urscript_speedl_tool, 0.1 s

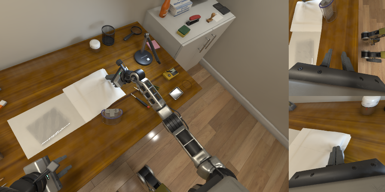R -46 749 488, -71 64 28, 37 0 93, 0. L -151 647 31, 33 82 46, 54 23 -81, 30. Camera 780, 19 87 45, 98 -22 0

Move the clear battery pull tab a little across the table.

speedl(in_tool([-0.005, 0.032, -0.054, -0.07, 0.00, 0.06]), a=5) # right
rq_move(248) # right
speedl(in_tool([0.000, 0.000, 0.000, 0.00, 0.00, 0.00]), a=5) # left
rq_move(185) # left
